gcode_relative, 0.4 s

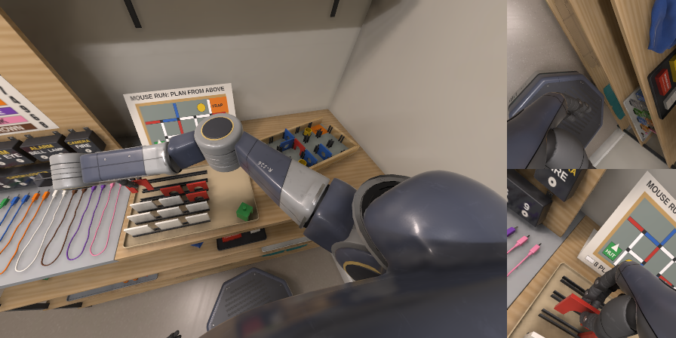R 550 200 987, 0 0 -100, 98 -21 0, 3, tips 15 38 125, 23 56 126, 7 56 126, -10 40 64, -21 39 57. L 98 252 686, 6 -99 -14, -40 -15 90, 96, tips 15 12 123, 21 -106 124, 4 -106 125, -13 -107 122, -28 -104 102. Base. Head -25 52. Camera 100 -29 1467, 55 -26 -79, -42 -91 0

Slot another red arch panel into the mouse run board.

T1 G91 G1 X1.2 Y-94.2 Z9.5 A0.0 B-0.3 C2.7 S0.0
T2 G91 G1 X0.2 Y-0.4 Z0.1
